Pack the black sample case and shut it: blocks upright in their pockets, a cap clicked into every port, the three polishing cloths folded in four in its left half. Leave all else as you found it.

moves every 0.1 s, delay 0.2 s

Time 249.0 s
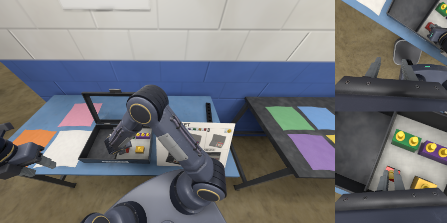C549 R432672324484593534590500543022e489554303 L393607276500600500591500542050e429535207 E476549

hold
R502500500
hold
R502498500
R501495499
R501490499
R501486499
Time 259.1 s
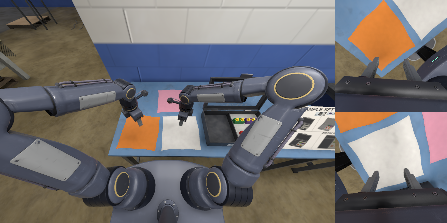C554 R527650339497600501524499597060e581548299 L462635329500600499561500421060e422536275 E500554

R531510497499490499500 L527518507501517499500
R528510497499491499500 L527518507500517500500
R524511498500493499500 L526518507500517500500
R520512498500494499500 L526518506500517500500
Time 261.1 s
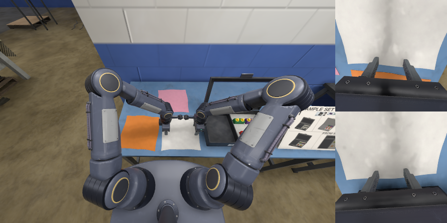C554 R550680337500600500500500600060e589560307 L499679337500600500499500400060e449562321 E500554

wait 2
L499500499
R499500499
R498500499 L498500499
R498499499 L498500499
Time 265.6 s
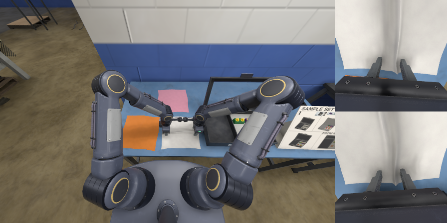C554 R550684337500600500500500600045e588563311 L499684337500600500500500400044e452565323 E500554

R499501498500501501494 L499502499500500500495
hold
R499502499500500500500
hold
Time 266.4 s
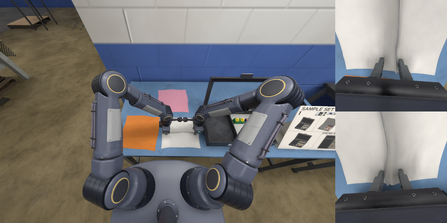C554 R550684337500600500500500600035e588563311 L499684337500600500500500400034e451565323 E500554

R500501499500500500494 L499503499500500500495
R499502499
L499502499
hold
R499502499500500501495 L500502499500500500495
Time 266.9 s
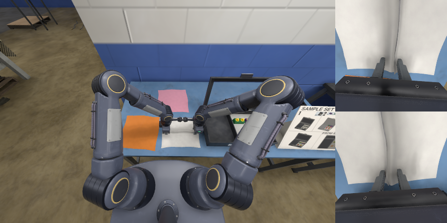C554 R550684337500600500500500600029e588563311 L499684337500600500500500400029e451565323 E500554

hold
hold
R500501498
R499501498500500500495 L499502498500500500495
R499502499
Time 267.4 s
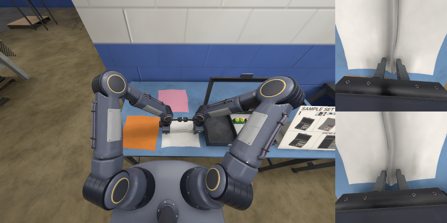C554 R550684337500600500500500600024e589563311 L499684337500600500500500400024e452565323 E500554

hold
hold
R499501499500501500494 L499503499500500500494
hold
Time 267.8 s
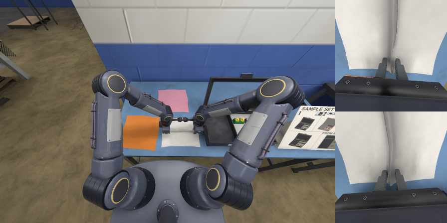C554 R550684337500600500500500600020e588563311 L499684337500600500500500400019e452565323 E500554

R500502499 L499502499
hold
R499502499500500500496 L499502499500500500496
hold
hold
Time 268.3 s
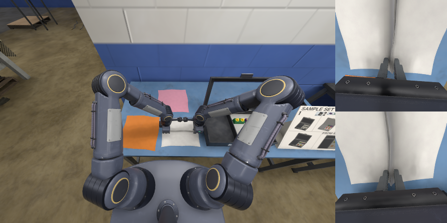C554 R550684337500600500500500600010e588563311 L499684337500600500500500400009e452565323 E500554

hold
R500501499500500501497 L499502499500500500497
hold
R499502499500500500503 L500502499500500500503
hold
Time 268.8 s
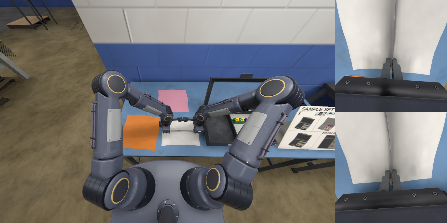C554 R550684337500600500500500600004e589563311 L499684337500600500500500400004e452565323 E500554

R499502499500500500495 L499502499500500500495
hold
hold
hold
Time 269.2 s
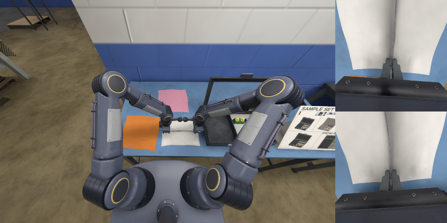C554 R550684337500600500500500600004e588563311 L499684337500600500500500400005e452565323 E500554

hold
R500501499
hold
R499502499
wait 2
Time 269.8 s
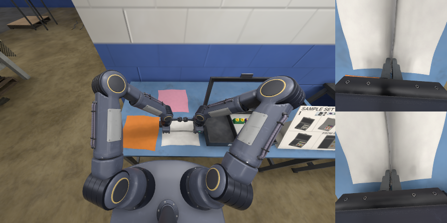C554 R550684337500600500500500600003e588563311 L499684337500600500500500400003e452565323 E500554

R499501499
R500500499 L499500499
R500497499 L499498498
R499495499 L500495498
R499492499 L500492499
R500490499 L499490499
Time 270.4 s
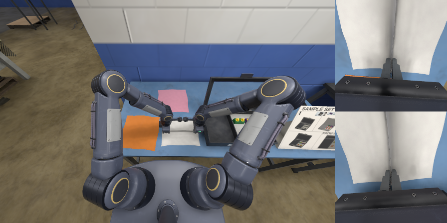C554 R550683337500600500500500600003e589562310 L499684337500600500500500400003e451564322 E500554

R500488499 L499489499
R499487499 L500488499
R499486499 L500485499
R500484499 L499483499
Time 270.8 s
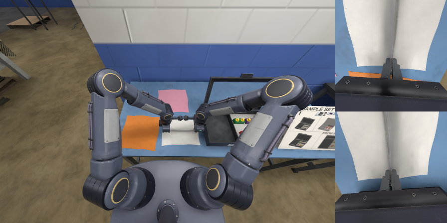C554 R549679337500600500500500600003e589559306 L499679337500600500500500400003e450562320 E500554

R500482499 L499483499
R499482499 L499483499
R500482499 L500482500
R499482499 L499482500
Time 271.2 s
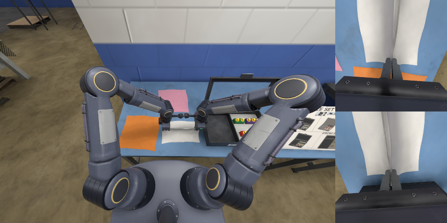C554 R550671337500600500500500600003e590555302 L499672337500600500500500400003e447558317 E500554

R499482499 L500482499
R500482499 L500482499
R500482499 L499482499
R500482499 L499482499
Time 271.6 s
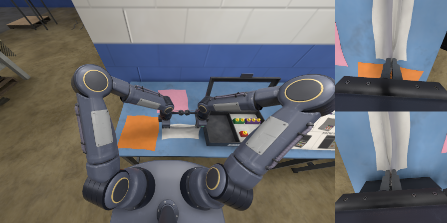C554 R550664337500600500500500600003e590551296 L499664337500600500500500400003e444554314 E500554

R499484499 L499484499
R499487499 L500487499
R500491500 L500491499
R500494499 L500494499
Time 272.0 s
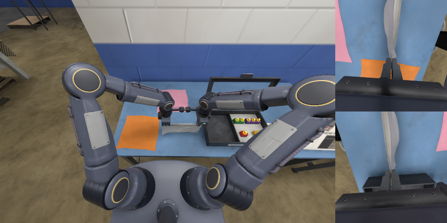C554 R549657337500600500500500600003e590548292 L499657337500600500500500400003e442551311 E500554

hold
L499498499
hold
hold
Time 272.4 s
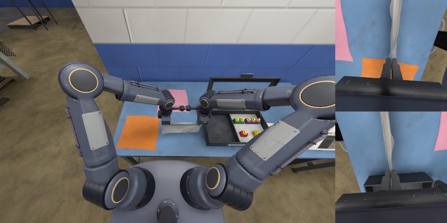C554 R550656337500600500500500600003e590547291 L499656337500600500500500400003e442551310 E500554

hold
hold
hold
hold
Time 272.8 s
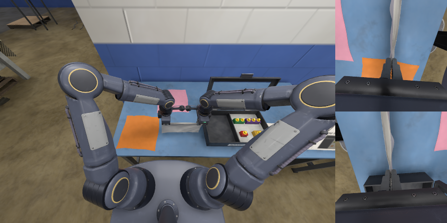C554 R550656337500600500500500600003e590547291 L499656337500600500500500400003e442551310 E500554

hold
hold
hold
hold
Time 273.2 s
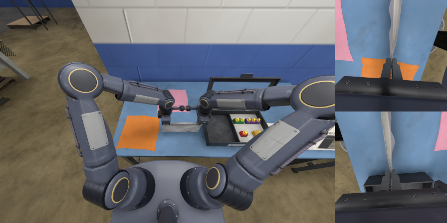C554 R550656337500600500500500600003e590547291 L499656337500600500500500400003e442551310 E500554

hold
hold
hold
hold
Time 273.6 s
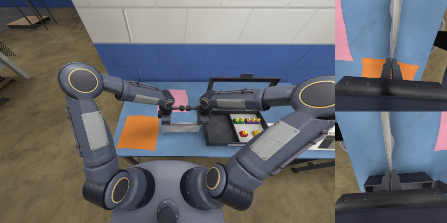C554 R550656337500600500500500600003e590547291 L499656337500600500500500400003e442551310 E500554

hold
hold
hold
hold
hold
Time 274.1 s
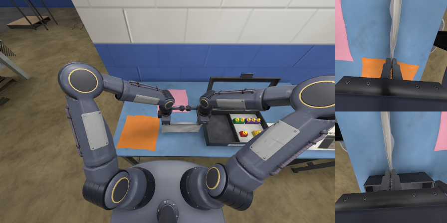C554 R550656337500600500500500600003e590547291 L499656337500600500500500400003e442551310 E500554

R500499502 L500500502
R500499507 L499500506
R499500512 L499500513
R499500517 L499500518
